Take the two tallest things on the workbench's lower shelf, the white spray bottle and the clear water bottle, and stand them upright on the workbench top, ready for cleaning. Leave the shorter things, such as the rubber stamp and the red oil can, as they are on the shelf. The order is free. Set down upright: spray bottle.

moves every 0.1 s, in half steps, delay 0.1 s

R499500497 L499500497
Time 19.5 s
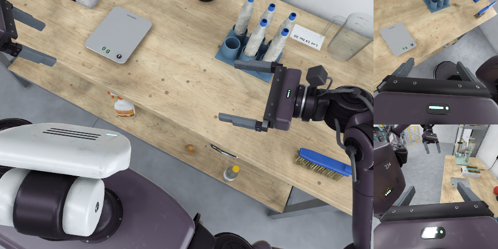C568 R527625320410531532530489595110e597648233 L429636352559579514541485410110e352614279

R503514499498500499500 L498508506499502497500
R506536502495500496500 L496522518500504496500
R509560504494502493500 L491540529498506495500
R513578505492504493500 L488554538497508492500
R516592502490504492500 L484562541497510490500
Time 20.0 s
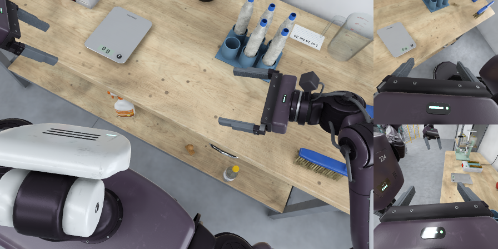C568 R529637321412535532531492595110e597648230 L427644358564577510536482409110e351615283

R518600498489504489500 L483568539499510491500
R521602491489506489500 L480572535499508491500
R521602484490506492500 L480574531499508491500
R520600475490506492500 L476576523501508492500
R520598469490508492500 L474576518502506490500
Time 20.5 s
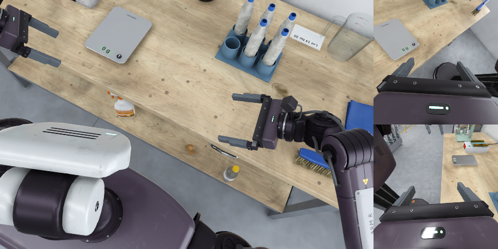C568 R534663320416545532534498594110e596648222 L423663367570571503527478406110e351615288

R520596463490510492500 L471578515504506491500
R519592456490510492500 L467578509503506493500
R519588449492510493500 L464578504503504493500
R517586442491510495500 L462580499505504491500
R515580437491512495500 L460576493505504491500e498514516
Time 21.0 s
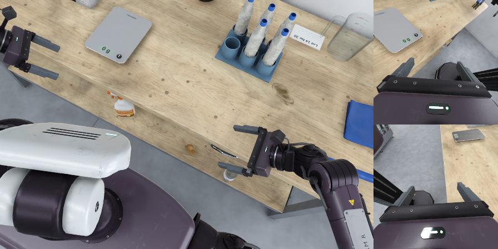C568 R540689308423553535543504590110e593639208 L414685371576564500519478404110e351616293

R511572436494512493500 L459572489505504493500e498512516
R509564442494512493500 L463564490504504495500e499510519
R506554449495512496500 L467556490503504497500
R505542459495510496500 L476544491503502497500
R506534468497508497500 L482532491503500497500
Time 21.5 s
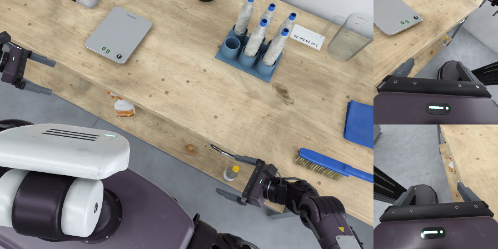C568 R542707293430559540553507584110e588623200 L404703369580560500514481403110e351619298

R504520478498504499500 L489518494
R502506490498502499500 L497506497502500501500
hold
hold
hold
R499500497 L499498497
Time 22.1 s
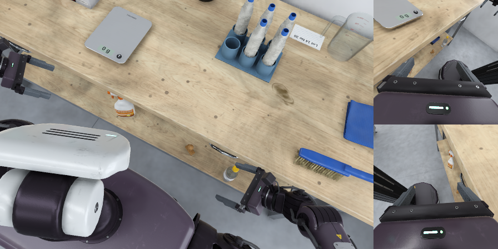C568 R543711290432561541556507583110e587620199 L402707368581559500514482403110e351620299

hold
R500500496 L500496496
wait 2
R499500497
R499502497 L501500498
R499506497 L501506498e498510499
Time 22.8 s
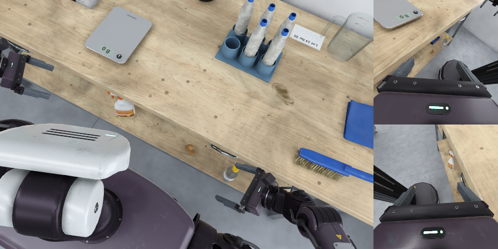C568 R543711289432561541556508583110e587620199 L401707368581559500514482403110e351619299

R501514498e501518498 L499514497e499518502
R501520498e501526498 L501520498e501524503
R501526498e500530500 L501526498e501530503
R501534498e500536500 L501532498e501534503
R501540498e501542503 L498538499e500538504
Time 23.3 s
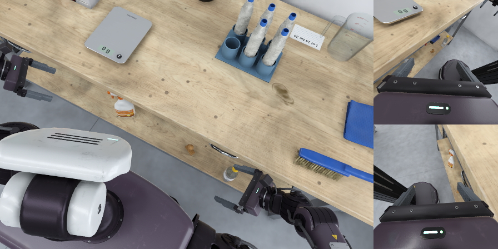C568 R543717289432561541556508583110e587627199 L402713368581559500514482403110e351626299

R501544498e503542503 L501542498e500540506
R501540498e503538503 L501538498e500536504
R500532500e500534500 L499532497e501532503
R501534498e500536500 L499534497e501536503
R499534497e500536500 L501534498e500536500
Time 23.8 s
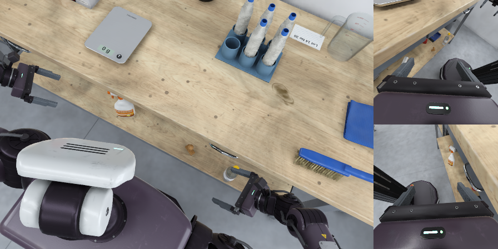C568 R543728289432561541556507583110e587638200 L401724368581559500514482403110e351636300

R499534497e500536500 L501534498e500538500
R501534498e500536500 L501532498e500536500
R501534498e500536500 L501532498e502534501
R501536498e500538500 L499536497e502538501
R501540498e500542500 L499540497e499542502
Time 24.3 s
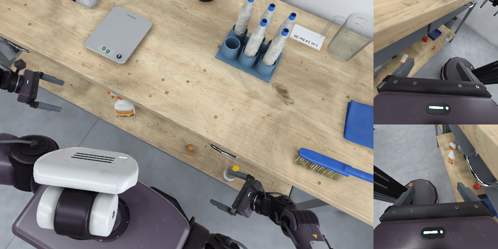C568 R543737289432561541556507583110e587646200 L401733368581559500514482403110e351644300

R499536497e500538500 L501536498e500540500
R499538497e500538500 L501536498e499538502
R501536498e500538500 L501534498e500536500
R501538498e500540500 L501536498e501538503
R501538498e500540500 L499538497e499540502
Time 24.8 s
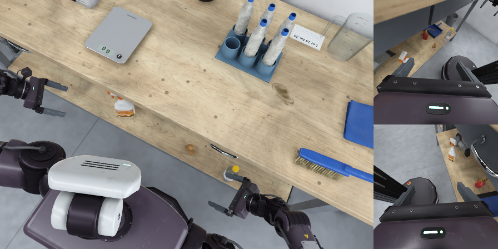C568 R543748289432561541556508583110e587657200 L401744368581559500514482403110e351655300

R501534498e500536500 L499534497e500538500
R501534498e500534500 L501532498e500536500
R501536498e500538500 L501534498e501536503
R501536498e500538500 L501536498e501538503
R500536500e500538500 L501536498e501538503
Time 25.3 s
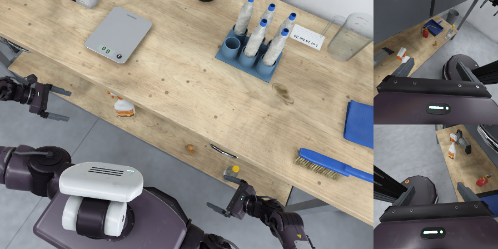C568 R543758289432561541556508583110e587667200 L401754368581559500514482403110e351665300

R498536499e500538500 L501536498e500540500
R499536497e500538500 L499536497e500540500
R501536498e500536500 L499534497e501536503
R501536498e500538500 L501534498e501536503
R501536498e500536500 L501534498e499538502
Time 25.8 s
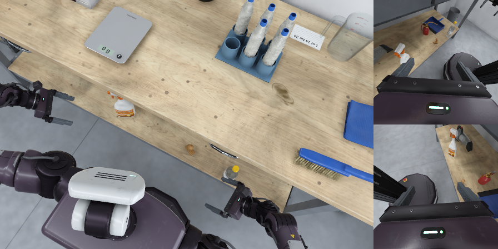C568 R543770289432561541556507583110e587679200 L401765368581559500514482403110e351678300

R501534498e500534500 L501534498e499536502
R501532498e500534500 L500532500e501534503
R501532498e500534500 L501530498e501534503
R499532497e500532500 L499530497e500532500
R500532500e500534500 L499532497e501534503
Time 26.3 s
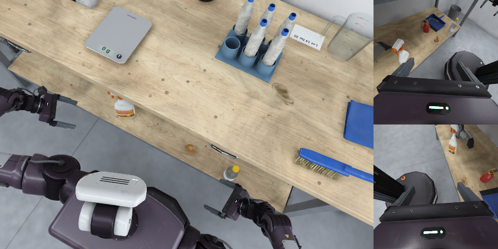C568 R543778289432561541556508583110e587687200 L401774368581559500514482403110e351686300

R500534500e500536500 L500534500e501536503
R501536498e500538500 L500534500e501538503
R499536497e500536500 L501534498e500538500
R501534498e500536500 L501534498e500538500
R501534498e500536500 L501534498e500536500
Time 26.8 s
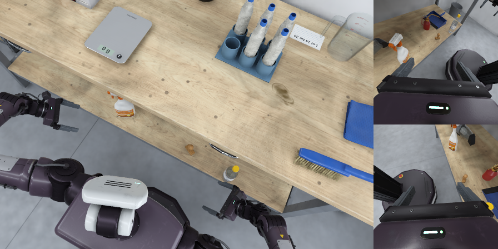C568 R543789289432561541556508583110e587699200 L401785368581559500514482403110e351697300

R501534498e500536500 L501534498e501534503
R500530500e498534499 L499530497e500534500
R500524500e496528499 L501524498e501534496
R501518498e496522499 L500516500e501526496
R499510497e498514499 L498508499e500514500
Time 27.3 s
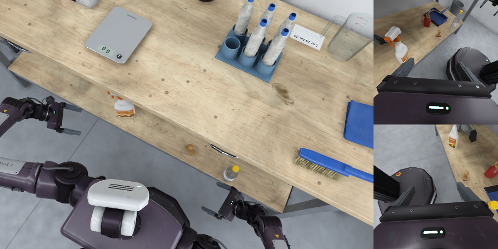C568 R543797289432561541556507583110e587706199 L402793368581559500514482403110e351705299

Le501504503
L501502498
hold
hold
R501504498 L502502501
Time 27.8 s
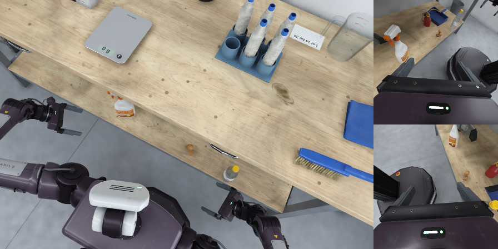C568 R543798289432561541556508583110e587707199 L401794368581559500514482403110e351707299

R511512500500504500500 L505514515502502501500
R522522504501510498500 L510530531503504499500
R532532506501516496500 L512546547505504498500
R538540506501520496500 L514558559505502498500
R543546505500522496500 L518566567505500498500
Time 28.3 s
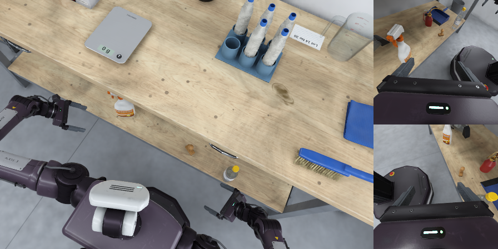C568 R549805291438562548565506576110e587709200 L404804378582558500511485402110e352714311

R549552506500524496500 L519572569507498498500
R553554507500526494500 L518576567509494499500
R555558506500530494500 L515578563510490497500
R559562507500534496500 L512580558510484497500
R561564508500534496500 L511578549510478497500
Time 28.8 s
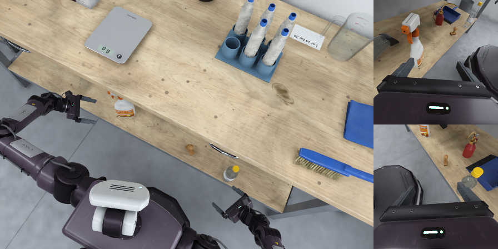C568 R563819293453564561581503559110e589714201 L408823395583556507515490402110e359726326

R559564507498534495500 L513572535513472494500
R557562509500532496500 L511564521514466492500
R550556508499530497500 L509552510512466492500
R544548508499526497500 L507542503511468489500
R536538507501520498500 L506534500508472490500
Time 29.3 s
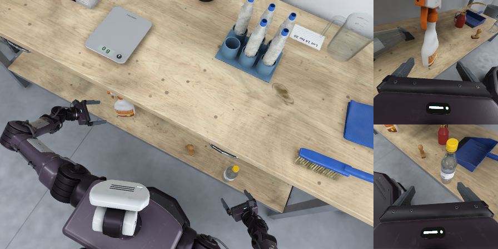C568 R578836295475566571595501532110e591725203 L412841402580548535540499409110e366742332

R528532506501516498500 L505528498507476492500
R522526504499514497500 L504518500507482494500
R516518502499510497500 L503514497504488495500
R510508502500506500500 L501506498503492499500
L501502498
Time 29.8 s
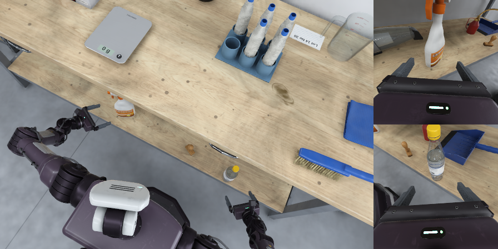C568 R585844297486567573598500519110e591732205 L413848402576541551556500417110e368751330

L498498499500500500500
hold
L501500498
hold
hold
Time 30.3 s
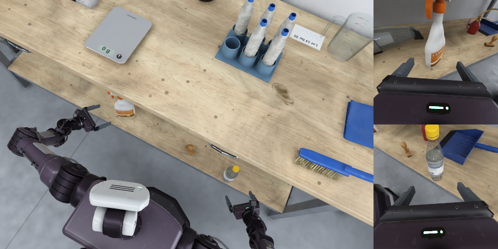C568 R585843297486567573598500519110e591733205 L413848402575541552557500417110e368752330

L500498500
R500498500
hold
L500500500
R500500500
hold
R499502508 L509500505
R499510525501498498500 L521506517500502500500
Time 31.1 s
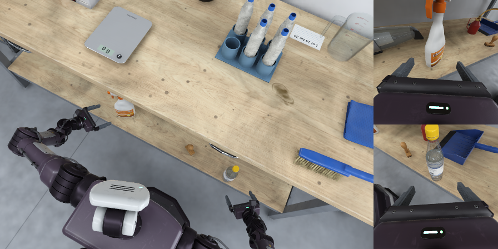C568 R585844298486567573598500519110e591733206 L414848402575541551556500417110e368752330

R498518544500496500500 L537514527500504500500
R497522559500496500500 L545520534501506498500
R494522562500496500500 L552518539
R491522552 L556512538500502500500
R491518546 L559506537
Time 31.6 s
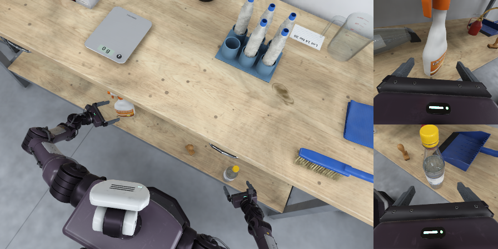C568 R584849311484567573598500522110e591743211 L425852411577540549553500415110e375759333

R489516545 L559504535
R489514547 L554506533
R488512549 L545510528
R489510545 L528516517
R493506536 L509522505
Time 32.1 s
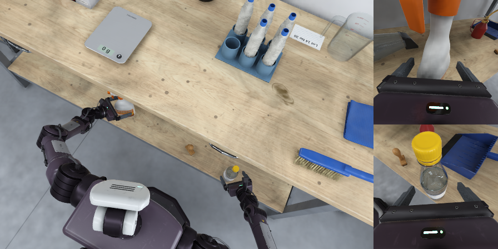C568 R581854325484567573598500522110e589753218 L439855420578540548553500415110e385765338

R496502522 L497518497
R496498509
R499498502
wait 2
R499498497500500500460 L498498499500500500460
R499498497500500500460 L498498499500500500460
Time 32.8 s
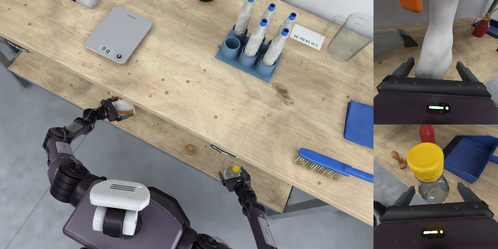C568 R580854329484567573598500522110e589757222 L439858420577541549553500415110e389769337

R500500500500500500460 L501498498500500500460
R500500500 L501498498500500500460
L500498500500500500460
R501498498501500498460 L501498498500500500460
R501498498501500498468 L501498498502500501490
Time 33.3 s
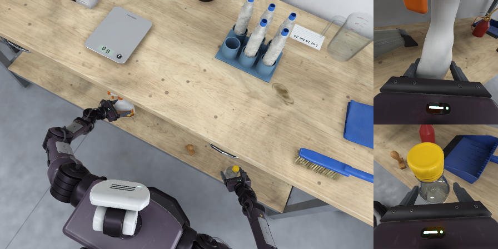C568 R580854329484567573598500522075e589757222 L439858420577541548553500415073e389769337

R500498500500500500500 L501498498502500501490
L500498500500500500490
hold
hold
hold
